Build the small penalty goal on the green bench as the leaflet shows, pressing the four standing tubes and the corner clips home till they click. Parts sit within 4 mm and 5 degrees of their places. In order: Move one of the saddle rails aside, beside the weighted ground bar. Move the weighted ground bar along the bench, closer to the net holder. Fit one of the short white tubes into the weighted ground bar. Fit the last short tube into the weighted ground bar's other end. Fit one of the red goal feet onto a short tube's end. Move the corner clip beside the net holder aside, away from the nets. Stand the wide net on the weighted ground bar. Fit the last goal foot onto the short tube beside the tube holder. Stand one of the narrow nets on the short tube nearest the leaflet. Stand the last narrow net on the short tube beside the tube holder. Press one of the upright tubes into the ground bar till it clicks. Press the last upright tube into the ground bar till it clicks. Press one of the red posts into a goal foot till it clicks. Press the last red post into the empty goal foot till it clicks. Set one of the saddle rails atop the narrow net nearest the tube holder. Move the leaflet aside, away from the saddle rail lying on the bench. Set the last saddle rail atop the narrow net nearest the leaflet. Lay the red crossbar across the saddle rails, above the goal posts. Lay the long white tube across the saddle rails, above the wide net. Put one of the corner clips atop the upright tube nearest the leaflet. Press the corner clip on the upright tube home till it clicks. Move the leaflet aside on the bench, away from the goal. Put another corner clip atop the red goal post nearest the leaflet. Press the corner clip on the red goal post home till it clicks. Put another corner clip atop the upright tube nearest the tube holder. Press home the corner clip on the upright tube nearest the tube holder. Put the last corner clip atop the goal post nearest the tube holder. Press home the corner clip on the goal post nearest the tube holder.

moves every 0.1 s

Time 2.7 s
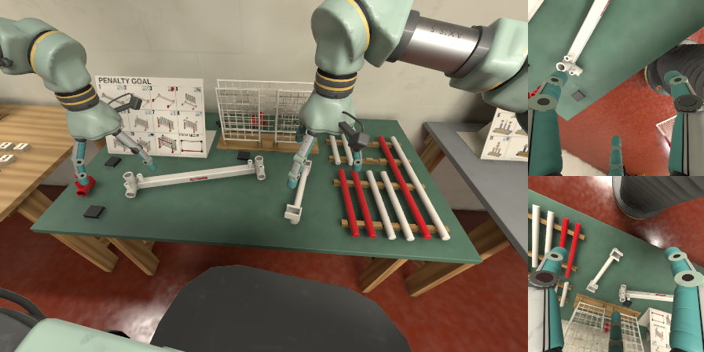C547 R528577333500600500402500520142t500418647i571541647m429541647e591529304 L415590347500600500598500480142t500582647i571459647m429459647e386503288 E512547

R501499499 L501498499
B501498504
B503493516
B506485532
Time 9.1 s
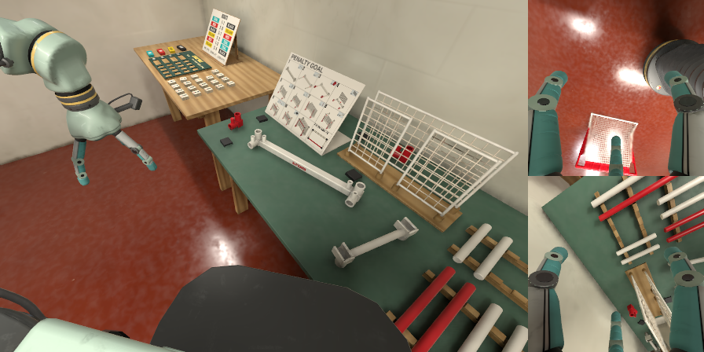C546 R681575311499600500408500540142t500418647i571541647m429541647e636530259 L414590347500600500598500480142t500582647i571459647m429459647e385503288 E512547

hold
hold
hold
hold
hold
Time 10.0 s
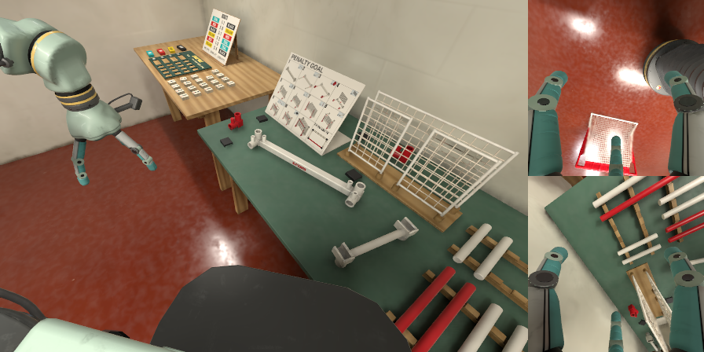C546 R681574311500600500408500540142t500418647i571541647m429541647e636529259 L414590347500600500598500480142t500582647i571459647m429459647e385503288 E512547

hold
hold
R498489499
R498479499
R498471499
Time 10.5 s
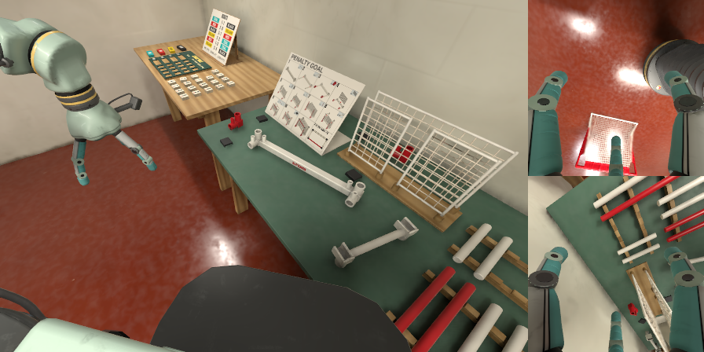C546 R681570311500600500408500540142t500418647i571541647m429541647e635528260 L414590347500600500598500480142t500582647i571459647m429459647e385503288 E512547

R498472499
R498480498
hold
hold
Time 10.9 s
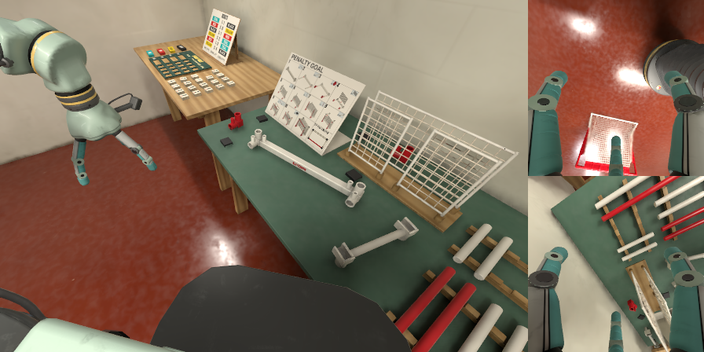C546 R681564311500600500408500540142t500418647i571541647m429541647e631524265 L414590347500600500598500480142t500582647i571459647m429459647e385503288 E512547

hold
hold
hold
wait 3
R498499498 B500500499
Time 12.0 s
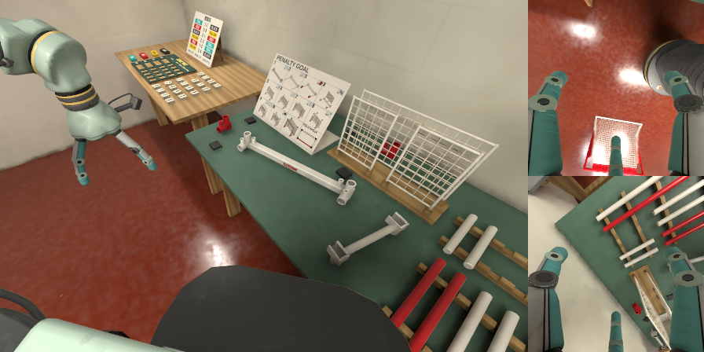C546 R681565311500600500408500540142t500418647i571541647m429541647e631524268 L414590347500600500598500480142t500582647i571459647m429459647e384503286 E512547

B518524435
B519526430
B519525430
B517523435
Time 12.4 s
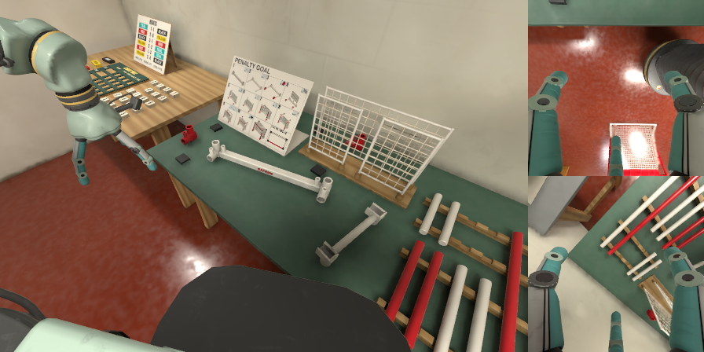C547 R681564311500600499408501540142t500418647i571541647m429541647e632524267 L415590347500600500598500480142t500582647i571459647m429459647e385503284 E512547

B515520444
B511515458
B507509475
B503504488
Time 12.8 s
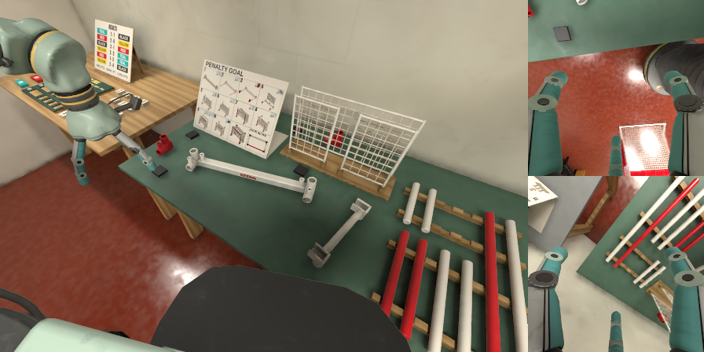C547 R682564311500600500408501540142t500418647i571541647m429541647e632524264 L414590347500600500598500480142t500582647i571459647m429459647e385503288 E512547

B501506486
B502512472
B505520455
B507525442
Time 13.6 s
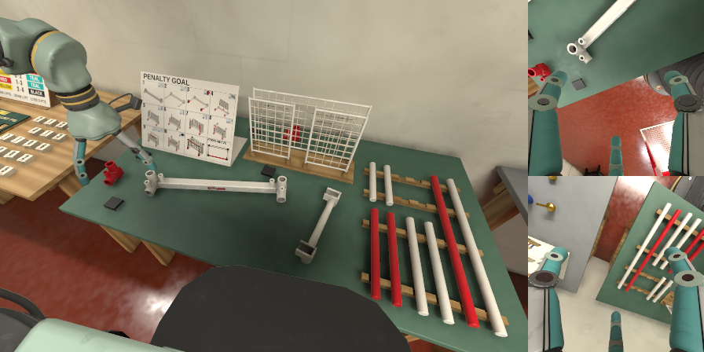C547 R682564311500600499408501540142t500418647i571541647m429541647e632524265 L415590347500600500598500480142t500582647i571459647m429459647e386503288 E512547

B506522448
B504516463
B502508480
hold
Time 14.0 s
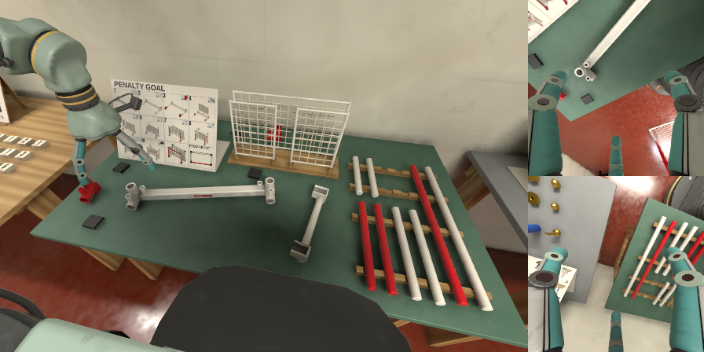C547 R682564311501600500408501540142t500418647i571541647m429541647e632524264 L415590347500600500598500480142t500582647i571459647m429459647e386503288 E512547

hold
hold
hold
hold
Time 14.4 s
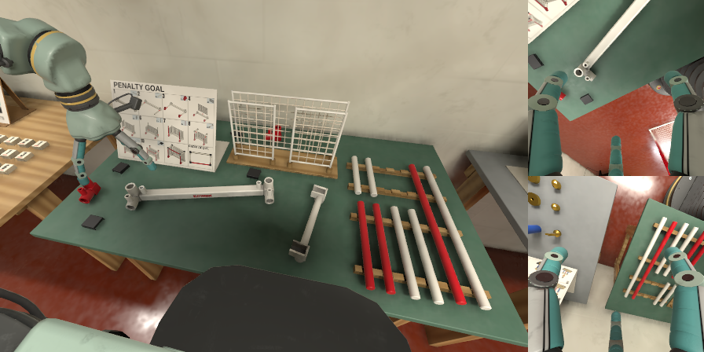C546 R681565311500600500408500540142t500418647i571541647m429541647e631524265 L414590347500600500598500480142t500582647i571459647m429459647e385503288 E512547

hold
hold
L498499497500499499500
L496500495500497499500
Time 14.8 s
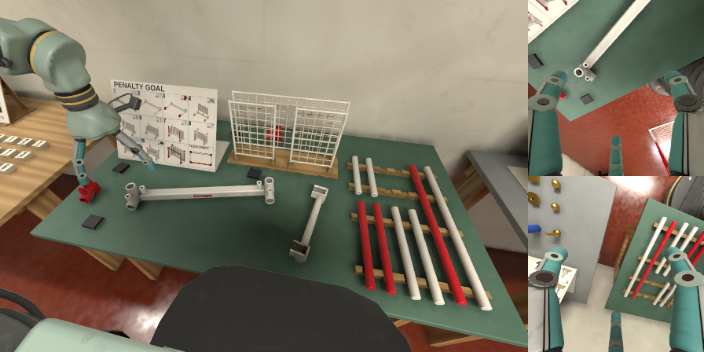C546 R681564311500600500408500540142t500418647i571541647m429541647e631524265 L414590347501600500598499481142t500582647i571459647m429459647e385503288 E512547

L492502493500494498500
L489505491499491497500
L487507488499488495500
L486509486498486494500e481518487
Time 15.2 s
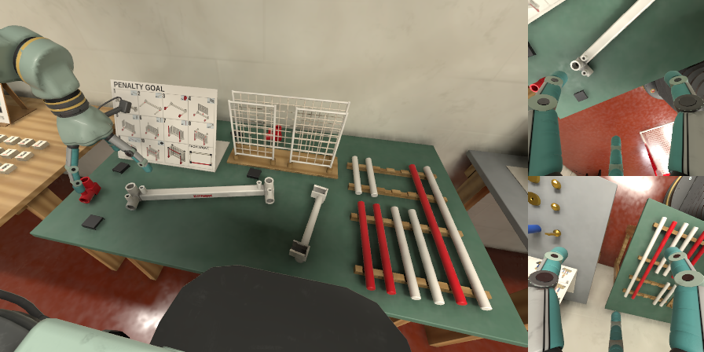C546 R681564311500600500408500540142t500418647i571541647m429541647e631524265 L411592344504600499599496490142t500582647i571459647m429459647e381506285 E512547

L486512483497484493500e478522485
L487515481496482492500e477527485
L489519479496481491500e476530483
L493523477495480490500e475536481
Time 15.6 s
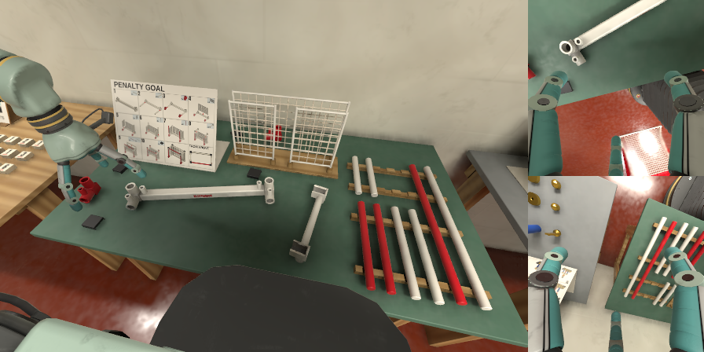C546 R681564311500600500408500540142t500418647i571541647m429541647e631524265 L407598337515599497598485514142t500582647i571459647m429459647e372515278 E512547

L498527476493479488500e476541482
L505530476491479487500e478546484
L513532476490479486500e480553486
L522534477488480485500e483559489
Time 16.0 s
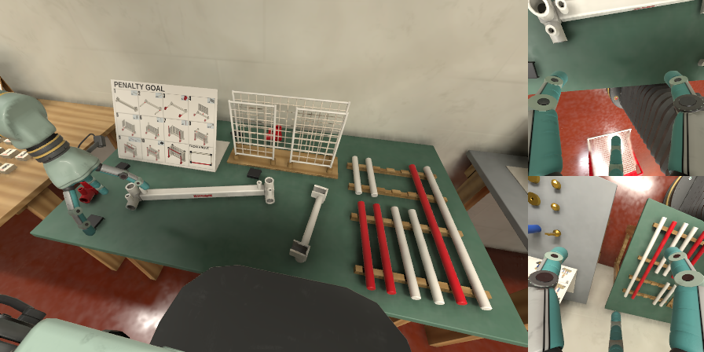C546 R681564311500600500408500540142t500418647i571541647m429541647e631524265 L410609329533594493587473541142t500582647i571459647m429459647e364531272 E512547

L532534478487482484500e488564494
L541533479485484483500e493567500
L551531479484486483500e500572504
L561528480483489484500e506575509
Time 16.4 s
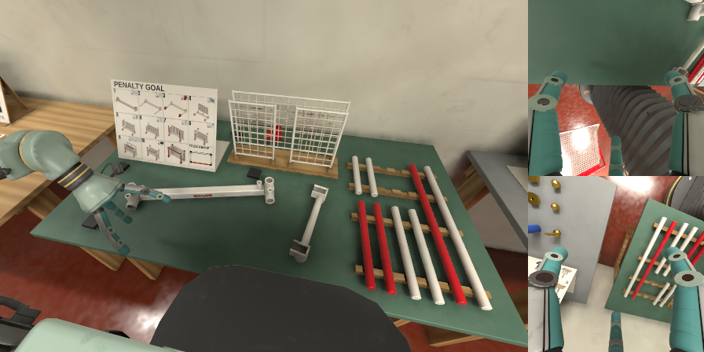C546 R681564311500600499408501540142t500418647i571541647m429541647e631524265 L426620322553583485570466563142t500582647i571459647m429459647e361553270 E512547

L570522482482492484500e514575517
L577516482481496485500e522573525
L581509483482500487500e530567532
L578504486487506491500e536558538
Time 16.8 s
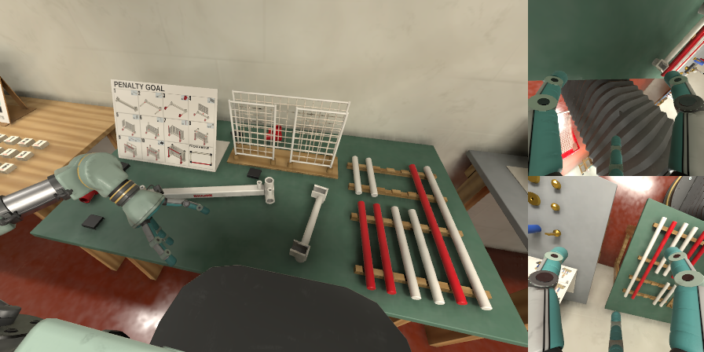C546 R681564311500600499408501540142t500418647i571541647m429541647e631524265 L453626316567568470562471573142t500582647i571459647m429459647e367578277 E512547

L574500489493511494500e542547544
L569497491498516497500e545536549
L563495493503518499500e549525552
L548495500510521503500e545510551
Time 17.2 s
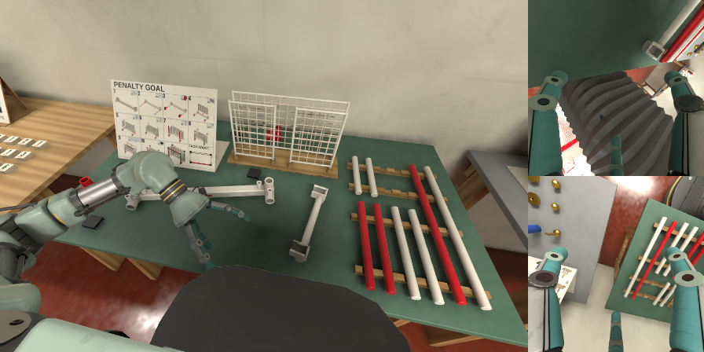C546 R681564311500600500408500540142t500418647i571541647m429541647e631524265 L475626313564564457572470563142t500582647i571459647m429459647e382592294 E512547

L532497509517522505500e539496547
L520498517521523506500
L514497521522523507500
L512495523522523508500
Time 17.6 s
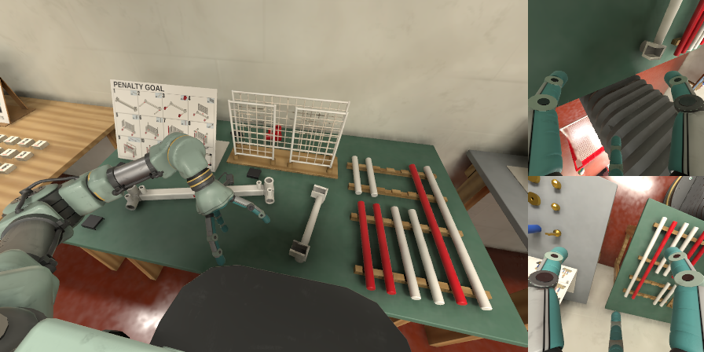C546 R681564311500600500408500540142t500418647i571541647m429541647e631524265 L484625317547578458588465533142t500582647i571459647m429459647e395589309 E512547

L510493524522521509500
L509491524521520510500
L507489524520518510500
L505487524518517510500
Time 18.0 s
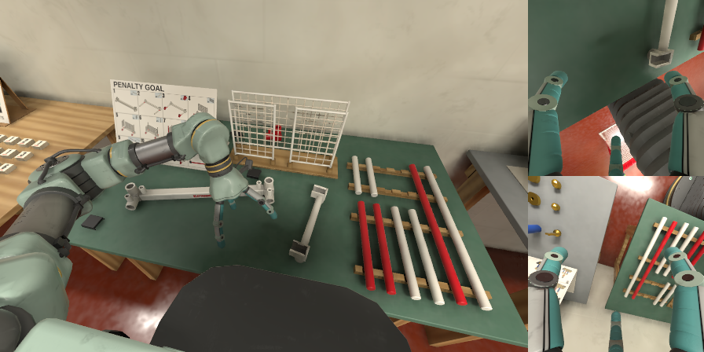C547 R681564311500600500408500540142t500418647i571541647m429541647e631524265 L487623328525593472596473498142t500582647i571459647m429459647e405580320 E512547

L503486524517515510500
L502485522516513510500
L501485520514512509500
L500486518513510509500
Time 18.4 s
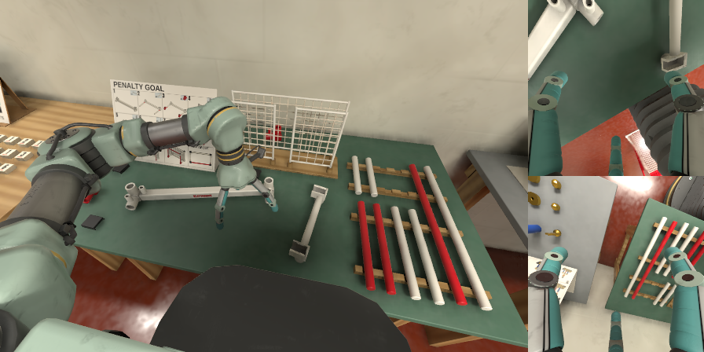C547 R681564311500600500408500540142t500418647i571541647m429541647e631524265 L488618336510599487597487478142t500582647i571459647m429459647e412569327 E512547

L500487517511509508500
L500488514509507507500
L500489511507506505500
L499491508506504504500
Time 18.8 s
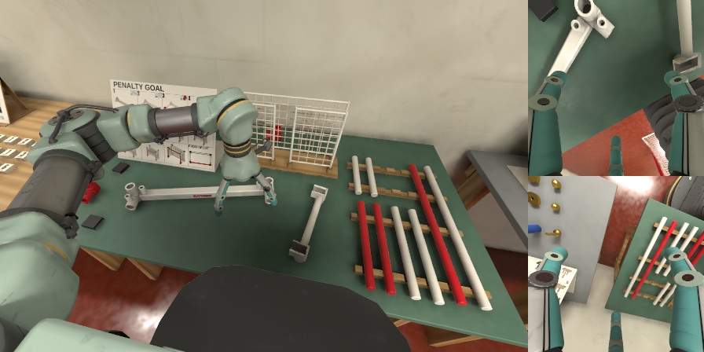C547 R681564311500600500408500540142t500418647i571541647m429541647e631524265 L488614342502600497595498469142t500582647i571459647m429459647e417561330 E512547

L499494505
L499496502502501501500
hold
hold
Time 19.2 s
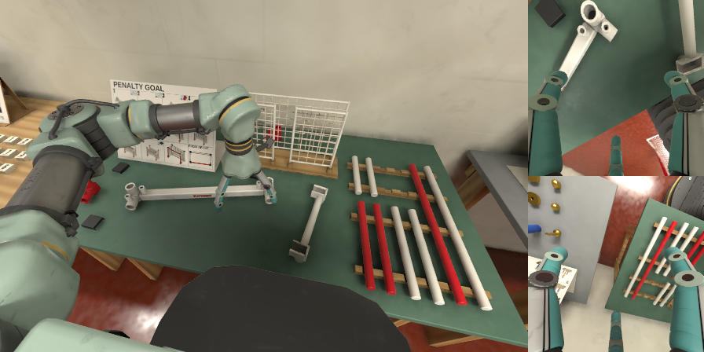C547 R681564311500600500408500540142t500418647i571541647m429541647e631524265 L488613343500600500595500468142t500582647i571459647m429459647e418559331 E512547

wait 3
L498499498
L498498498
hold
hold
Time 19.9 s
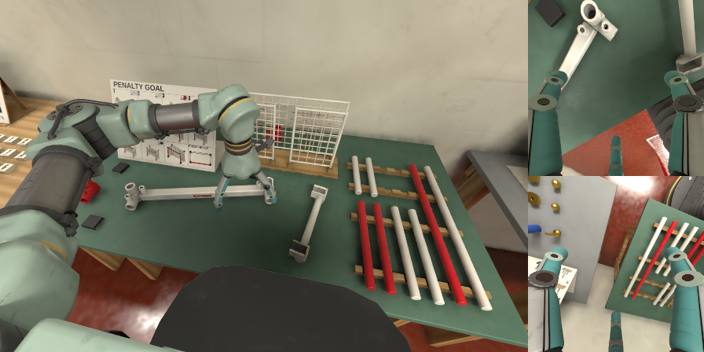C547 R681564311500600500408500540142t500418647i571541647m429541647e631524265 L487613342500600500595500468142t500582647i571459647m429459647e418559331 E512547

hold
L501500499t500499500i499500500m501500500
L511503498500501500500t500491500i492505500m508505500
L524507498t500488500i490506500m510506500
L542513497500502500500t500489500i490506500m510506500
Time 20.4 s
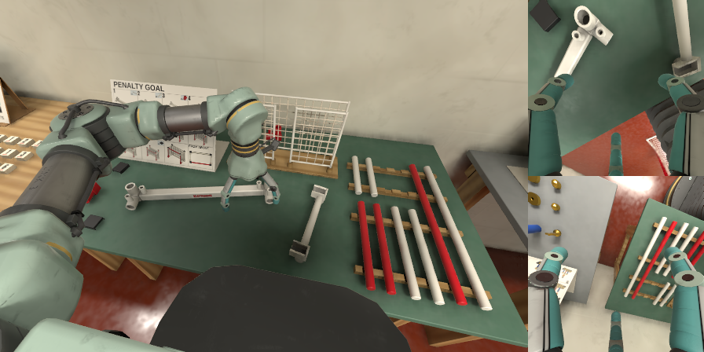C546 R681564311500600500408500540142t500418647i571541647m429541647e631524265 L493615342500600500594500467128t500572647i562464647m438464647e422560332 E512547

L556517496501503500500t500492500i491505500m509505500e556515511
R498499498 L566521495501504500500t500494500i490506500m510506500e566518509
L568522495500504500500t500495500i490506500m510506500e569517505
L568521495500504500500t500495500i491505500m510505500e569516500
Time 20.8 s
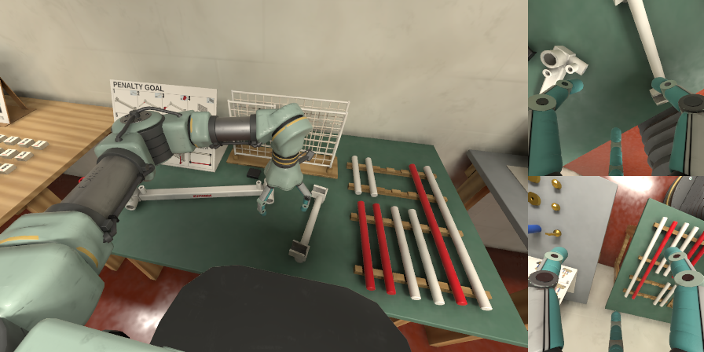C547 R681564311500600500408500540142t500418647i571541647m429541647e630524265 L515622341499600499593501463105t500564647i551471647m449471647e442565335 E512547

L564520495t500493500i490506500m510506500
L555517495501503499500t500492500i490506500m510506500
L542513496t500492500i490506500m510506500
L524507498501502499500t500492500i490506500m510506500
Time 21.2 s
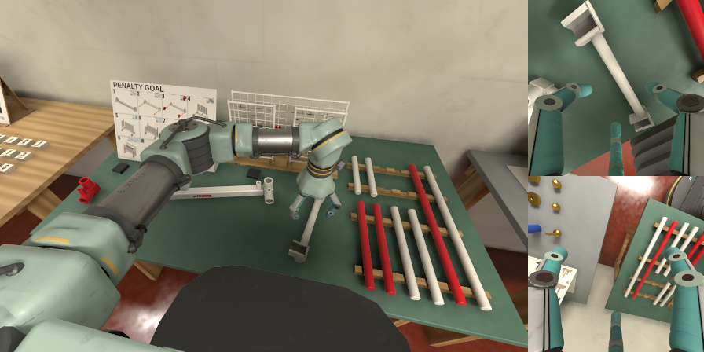C547 R681564311500600500408500540142t500418647i571541647m429541647e630524264 L534629340499600500592501460081t500555647i540477647m461477647e463569333 E512547

Lt500491500i489506500m510506500
Lt500491500i489506500m511506500
Lt500489500i495503500m505503500
Lt500488500i495503500m505503500
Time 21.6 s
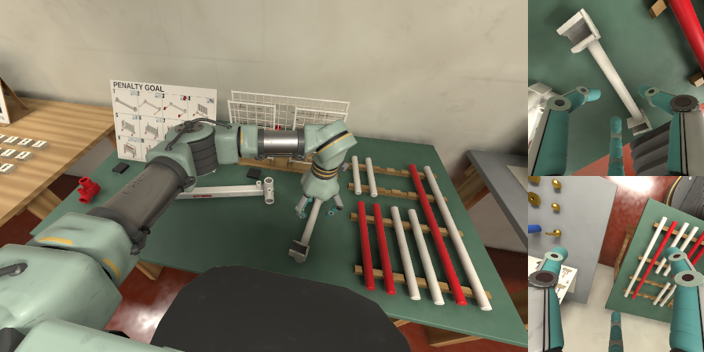C547 R681564311500600500408500540142t500418647i571541647m429541647e631524264 L536629340500600500591500459058t500543647i530483647m471483647e465569333 E512547

Lt500488500
Lt500496499i493504498m507504498
Lt500488496i483510493m517510493
L499500499t500495499i496502499m504502499
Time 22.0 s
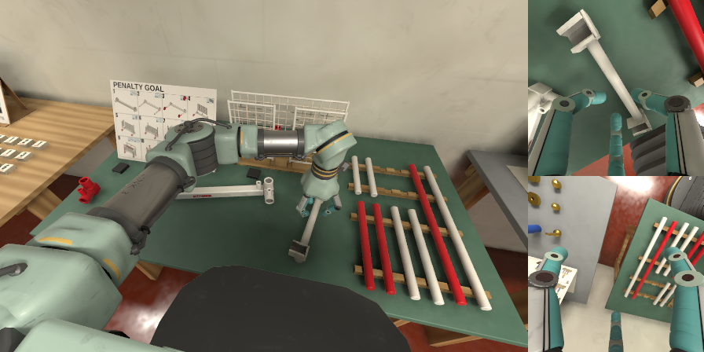C547 R681564311500600500408500540142t500418647i571541647m429541647e630524264 L536629340500600500591500459040t500533646i522487645m478487645e465569333 E512547

L499507499t500489498i491505497m509505497
L499516499t500502502i510494504m491494504
L499524499
L499527499500499499500
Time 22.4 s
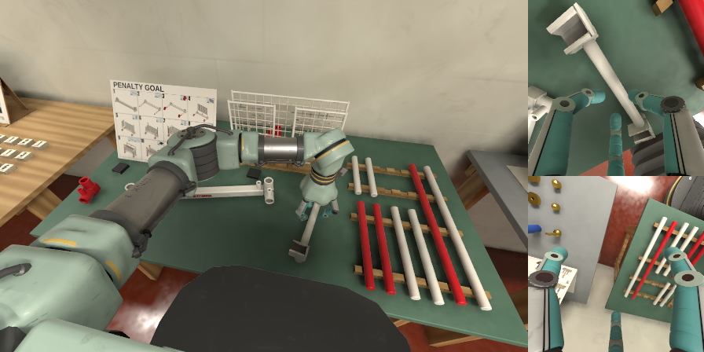C547 R681564311500600500408500540142t500418647i571541647m429541647e631524264 L536635340500600500591500459041t500530646i525486647m476486647e466572332 E512547

L499526499
L499521499t500501500
L499513499m499500500
hold
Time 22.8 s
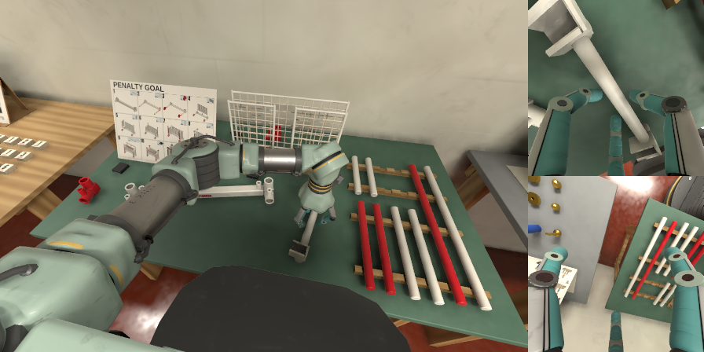C547 R681564311500600500408500540142t500418647i571541647m429541647e631524264 L536643340500600500592500460046t500531647i527484647m474484647e466578331 E512547

hold
hold
Lt500496500i495503499m504503499
Lt500495500m505503499
Lt500495500i495503500m505503500
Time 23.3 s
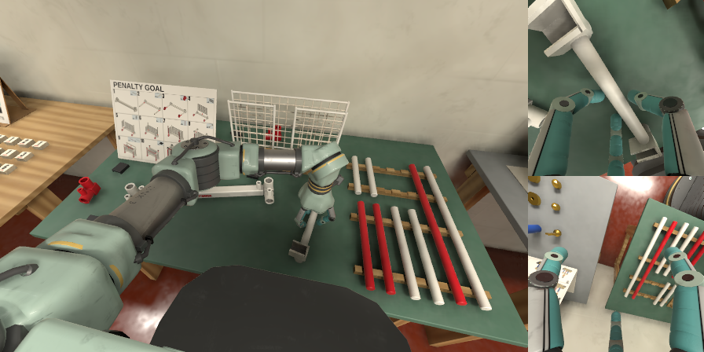C547 R681564311500600500408500540142t500418647i571541647m429541647e631524264 L536643340500600500592500460038t500527646i523487646m477487646e466578331 E512547

Lt500495500i496502500m504502500
Lt500495500i496502500m504502500
Lt500495500i495503500m504502500
Lt500501500m504503500
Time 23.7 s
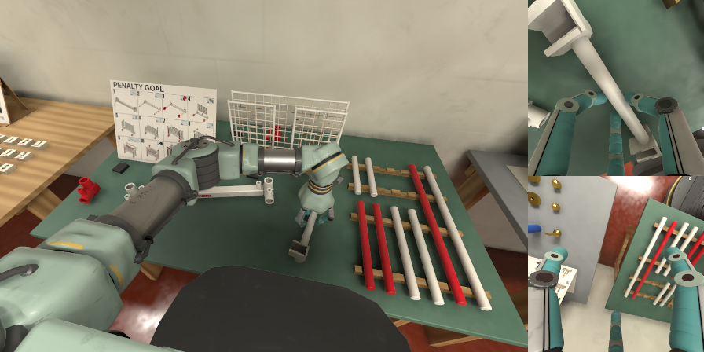C547 R681564311500600500408500540142t500418647i571541647m429541647e630524264 L536643340500600500592500460029t500523647i519488647m481488647e466578331 E512547

Lt500501500i500501500m504503500
Lm505503500
Li501500500m505503500
Lm506504500
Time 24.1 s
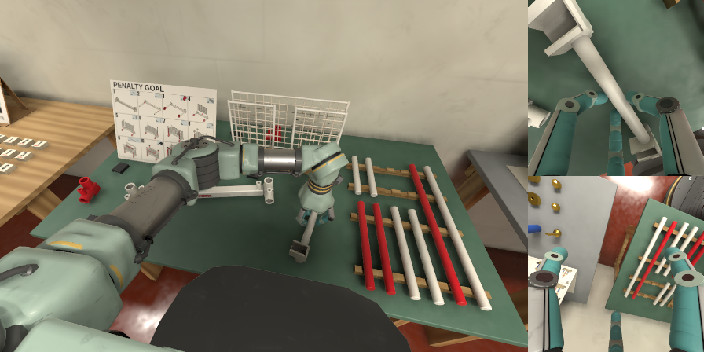C547 R681564311500600500408500540142t500418647i571541647m429541647e631524264 L536643340500600500592500460028t500525647i519489647m484490648e466578331 E512547

Lm506504499
Lm507505499
Lm507505499
Lm507505498
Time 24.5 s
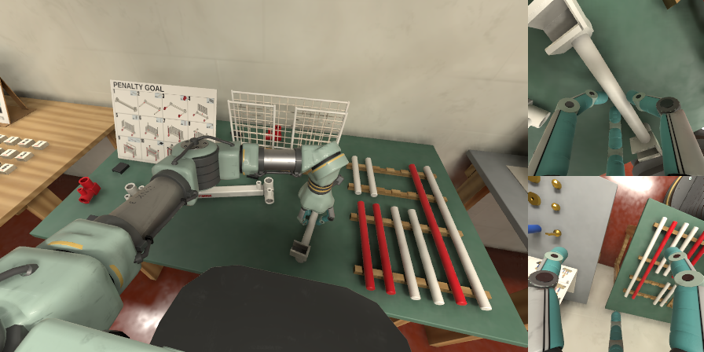C547 R681564311500600500408500540142t500418647i571541647m429541647e631524264 L536643340500600500592500460025t500526647i519489647m489492649e466578331 E512547

Lm507506498
Lt500496498i496502498m506505496
Lt500490496i490506495m511509492
Lt500485494i484509492m517512488
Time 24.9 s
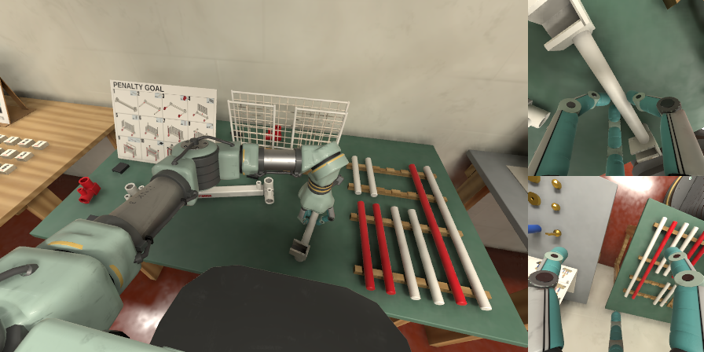C547 R681564311500600500408500540142t500418647i571541647m429541647e630524264 L536643340500600500592500460018t500525647i514492644m493492647e466578331 E512547

Lt500484494i486508493m517513488
Li492505496m514513490
Li495505497m511513491
Lm510514491
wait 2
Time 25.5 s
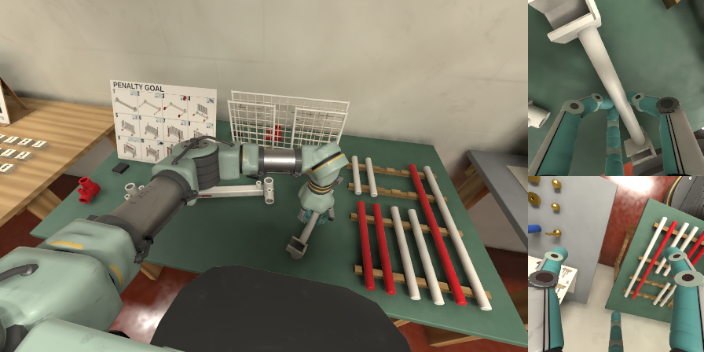C547 R681564311500600500408500540142t500418647i571541647m429541647e631524264 L536643340500600500592500460013t500524647i510494643m497493645e466578331 E512547

L498487500
L494475501500498500500i496505497m509515491e497488504
L478465507500491500500e481485507
L460464512500483500500
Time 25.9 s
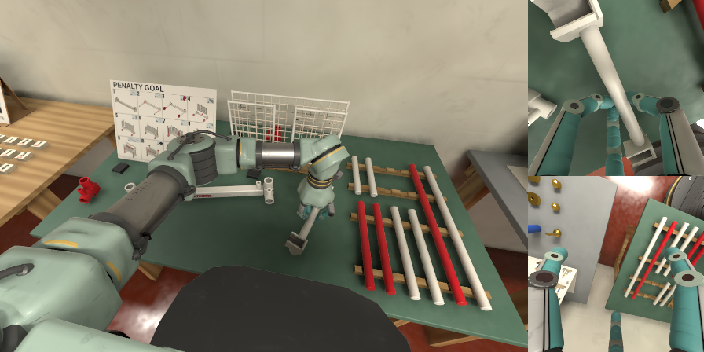C547 R681565311500600500408500540142t500418647i571541647m429541647e630524264 L534637340500600500593500463013t500525647i510494643m497493645e463575332 E512547

L444464518500476500500t500484493m508516491
L437466519499472500500
L435467521499471500500
L435468520499471500500i496505498m507516492
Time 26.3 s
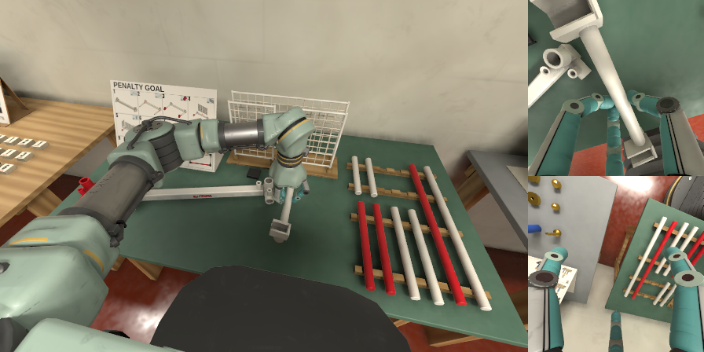C547 R681564311500600500408500540142t500418647i571541647m429541647e631524264 L513625347501600500600499494013t500525647i510494643m497493645e444569334 E512547

L435470521500471501500e446489495
L433474521500470501500e447489492
L431480522500470501500e449492489
L430484523500470500500i497504498m506517492
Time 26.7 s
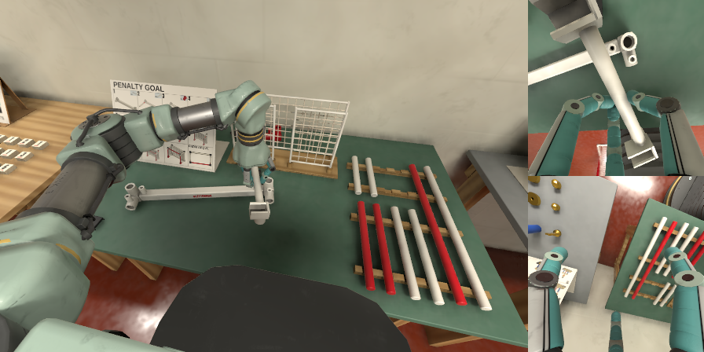C547 R681564311500600500408500540142t500418647i571541647m429541647e631524264 L490616355500600500595500530013t500525647i510494643m497494645e424565332 E512547

L429489523500471500500
L429494523500471500500
L429498522500471500500
L430501522500471500500t500483492i498504498
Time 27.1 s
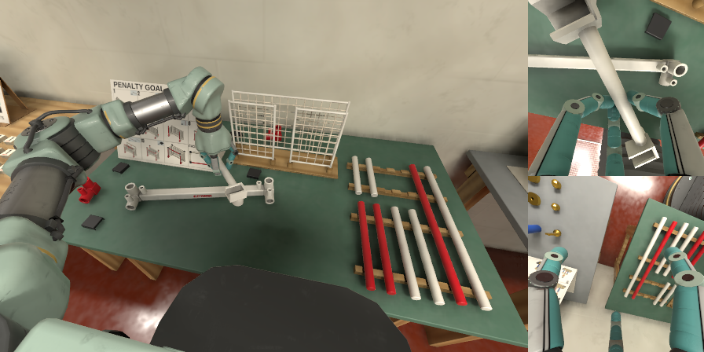C547 R681564311500600500408500540142t500418647i571541647m429541647e631524264 L466613364501600500579500562013t500525647i510494643m496494645e407563325 E512547

L431505522500471500500
L433508522500472501500e475506483
L435513521500473501500
L437516520500473500500i499504499m506517492
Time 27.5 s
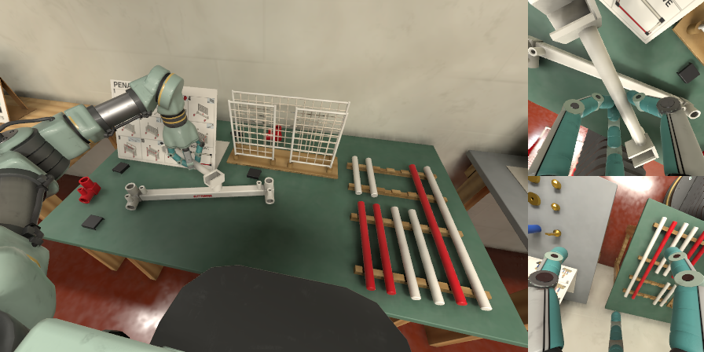C547 R681564311500600500408500540142t500418647i571541647m429541647e631524264 L445616371501600500556500583013t500525647i510495643m496494645e396565318 E512547

L439520519500474500500
L441522518500474500500
L442524518500475501500
L443525518501475501500
